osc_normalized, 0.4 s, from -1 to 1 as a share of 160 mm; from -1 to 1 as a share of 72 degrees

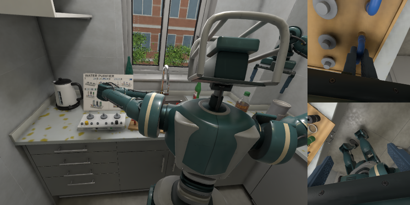R 281 -249 459, 0 0 -100, -47 -88 0, 110. L 368 322 52, -3 21 -98, -99 -14 0, 11. Base. Camera -428 116 686, 85 17 -50, 24 -97 7

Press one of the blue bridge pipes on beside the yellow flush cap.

[0.000, 0.000, 0.000, 0.000, 0.000, 0.000, -1.00, -0.026, 0.071, 0.254, 0.001, 0.000, 0.004, 0.99, 0.000, 0.000, 0.000]
